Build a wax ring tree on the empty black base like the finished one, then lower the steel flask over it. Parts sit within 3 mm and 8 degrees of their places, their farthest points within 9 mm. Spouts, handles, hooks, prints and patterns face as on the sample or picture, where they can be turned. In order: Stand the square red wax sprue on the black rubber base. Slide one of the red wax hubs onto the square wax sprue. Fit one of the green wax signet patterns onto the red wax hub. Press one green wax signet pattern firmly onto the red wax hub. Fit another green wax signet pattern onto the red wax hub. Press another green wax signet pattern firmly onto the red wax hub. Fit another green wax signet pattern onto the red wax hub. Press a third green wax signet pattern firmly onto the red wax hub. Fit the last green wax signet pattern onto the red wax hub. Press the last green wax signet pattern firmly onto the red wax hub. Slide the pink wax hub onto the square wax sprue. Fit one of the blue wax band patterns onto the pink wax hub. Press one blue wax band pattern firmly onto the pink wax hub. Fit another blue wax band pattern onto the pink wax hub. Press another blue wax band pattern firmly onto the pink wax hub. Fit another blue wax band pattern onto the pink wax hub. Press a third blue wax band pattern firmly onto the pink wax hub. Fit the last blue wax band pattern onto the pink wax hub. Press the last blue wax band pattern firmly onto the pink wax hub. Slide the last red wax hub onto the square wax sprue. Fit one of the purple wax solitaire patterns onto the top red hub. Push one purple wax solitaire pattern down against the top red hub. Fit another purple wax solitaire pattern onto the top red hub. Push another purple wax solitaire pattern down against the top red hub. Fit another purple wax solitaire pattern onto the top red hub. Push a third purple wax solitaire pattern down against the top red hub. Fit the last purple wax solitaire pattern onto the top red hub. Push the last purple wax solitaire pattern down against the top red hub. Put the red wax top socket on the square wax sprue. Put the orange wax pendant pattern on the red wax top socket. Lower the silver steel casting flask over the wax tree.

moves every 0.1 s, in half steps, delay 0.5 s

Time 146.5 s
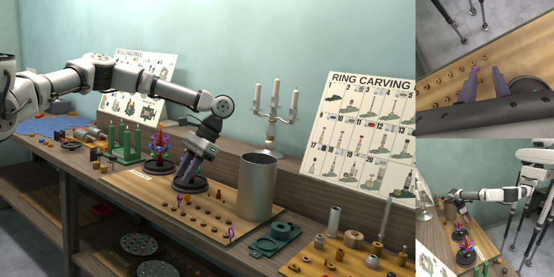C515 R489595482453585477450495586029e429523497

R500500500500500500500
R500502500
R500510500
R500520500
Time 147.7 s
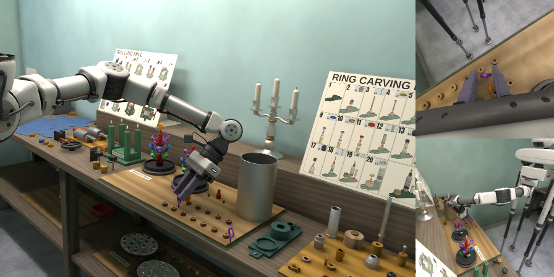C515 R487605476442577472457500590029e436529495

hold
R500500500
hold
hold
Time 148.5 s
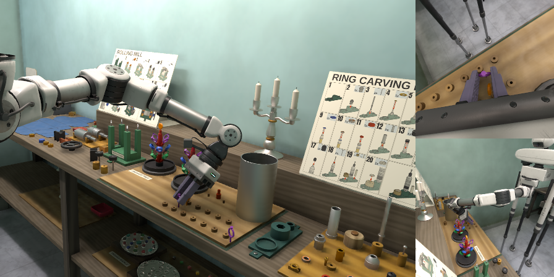C515 R487608476442577472457500590023e437530495

R499464507498504496500
R495446520494514486500
R488438536490526476500
R486432550486536468500
R484428557486540462500
R484426560488544461500
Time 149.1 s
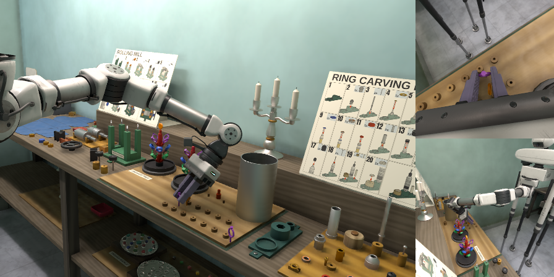C515 R487606476442577472458501591023e437530495

R485426563489546462500
R487430563493548463500
R489438564495548465500
R493450568496548466500
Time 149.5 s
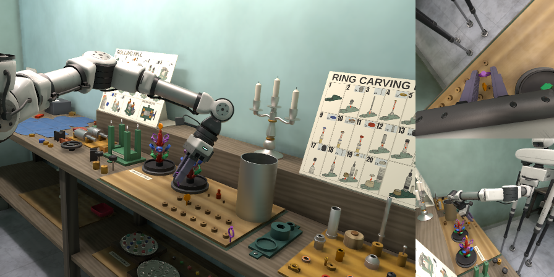C515 R485593484452585477477514596023e428522497

R499468576499548466500
R512502583502546469500
R522530584504542473500
R526542572504532482500
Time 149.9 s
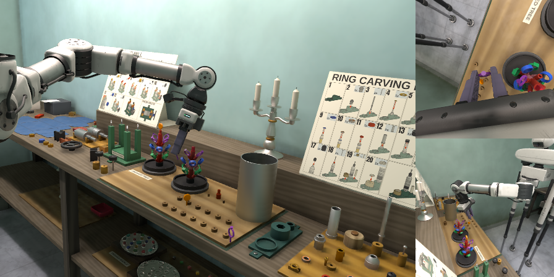C515 R483579495468593483510521597023e412515500

R523538555504524487500
R518532528503514491500
R514526508503508494500
R510516498
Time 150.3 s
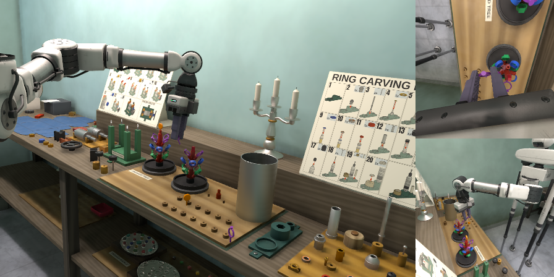C515 R484573513489599491550514586023e402515501

R504506498
hold
hold
hold
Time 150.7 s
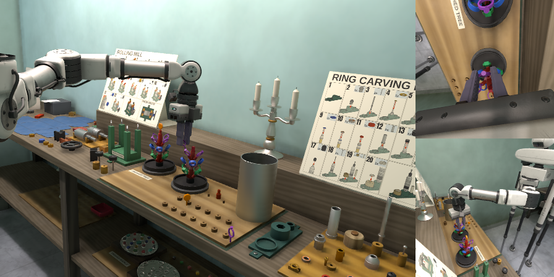C515 R488581522496600493563507577023e402522503

R501502499
R503504497
R504506496
R503506497
R503506497
R503504494
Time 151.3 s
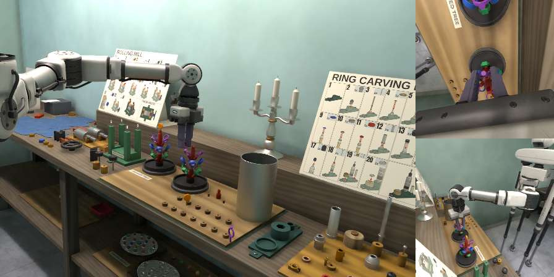C515 R489582522497600494564506577023e403523503

R503504494503500500500
hold
hold
hold
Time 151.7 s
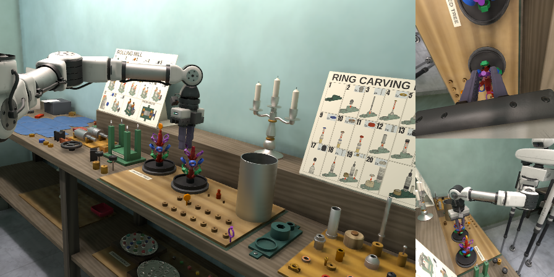C515 R489583521497600494564506577023e403523503

R500500500500500500506
hold
hold
hold
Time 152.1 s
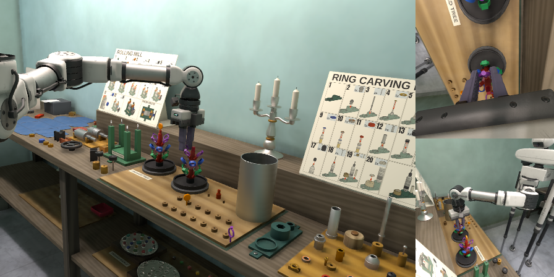C515 R490584521497600496564505577023e403523503

hold
hold
R496494504
R488484513496500499500
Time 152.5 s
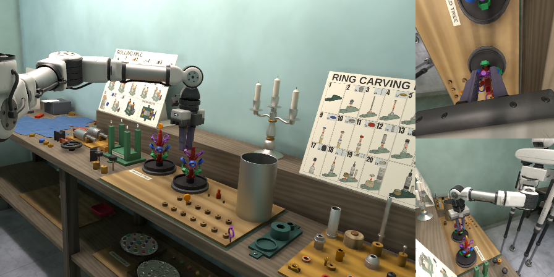C515 R490584521497600496564505577023e403523503

R479476516496502499500
R473474513496502499500
R476480499
R478490485499500499500
R488498472507500501500
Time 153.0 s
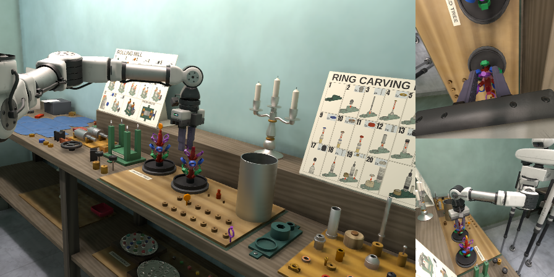C515 R490584521497600496564505577029e403523503

R503502465523500508500
R518504464527500512500
R521506473519500512500
R514506486509500508500
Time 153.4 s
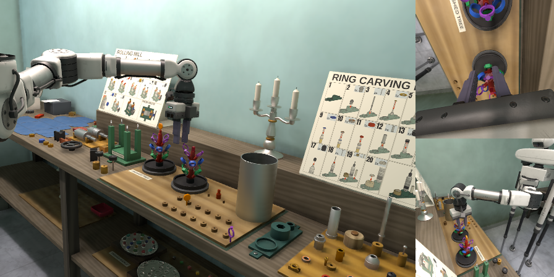C515 R485579523498600493565507576029e399522503

R507506496
R499506501497500497500
R492506509490502490500
R486502512488502489500
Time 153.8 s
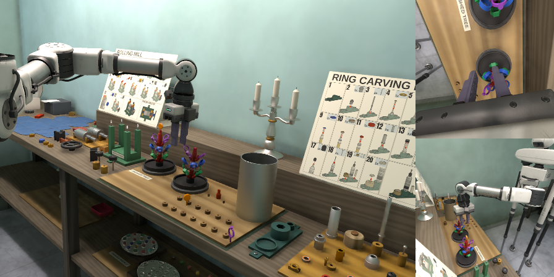C515 R485579517494600505565500576029e399517502

R489496512
R494494506
R499496501
hold
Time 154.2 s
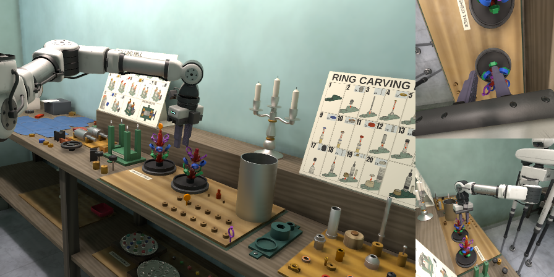C515 R486579515491599509564499577029e402516501

hold
R513500507504494496500
R524502512508490494500
R528512508507490496500
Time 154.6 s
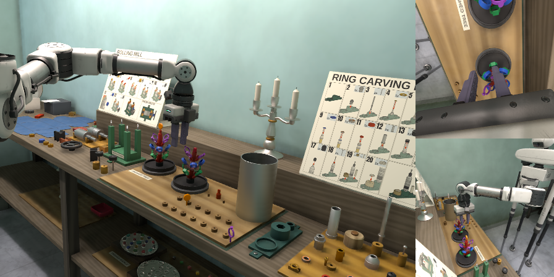C515 R484579517496600504565500576029e397518502

R525522499504494496500
R521526492
R515524493
R508514494
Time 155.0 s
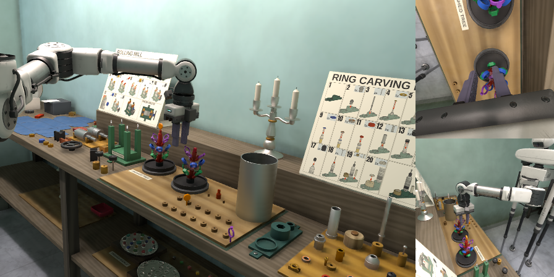C515 R486579518497600505563497578029e397518502

hold
hold
R500500500500500500493
hold
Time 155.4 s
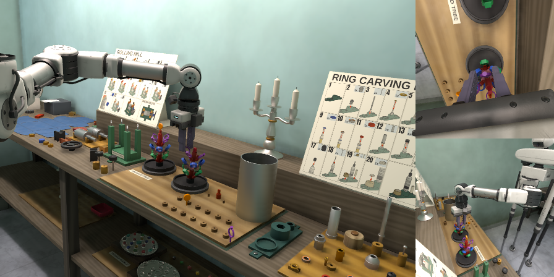C515 R491583517499600508560494580029e401519502

hold
hold
hold
hold
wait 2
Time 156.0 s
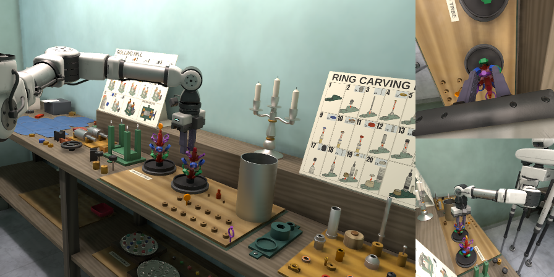C515 R491584517500600508560494580029e402520502

R497500503497506500500
R494500506492510500500
R492502506490512499500
R493502504490512499506
hold
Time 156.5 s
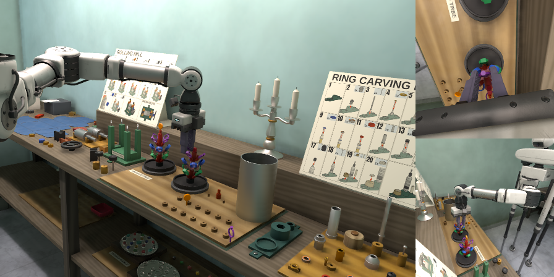C515 R491584517499600508560494580023e402520502

R499500501497504500500
hold
R499498501
R493490504
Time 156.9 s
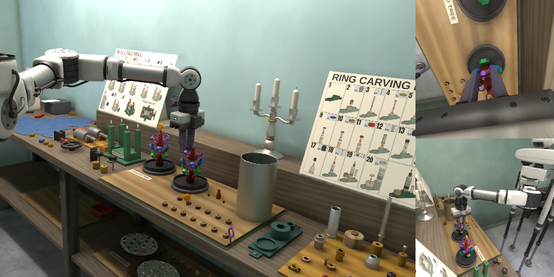C515 R490585518500600503565498576023e401522503

R487480507
R483476509
R483476509
hold
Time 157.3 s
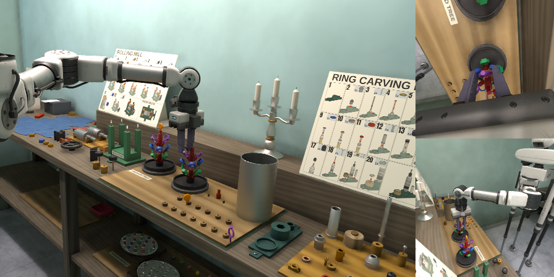C515 R490585518500600501567499574029e401523503

R497494503
hold
hold
R504492490501506499500
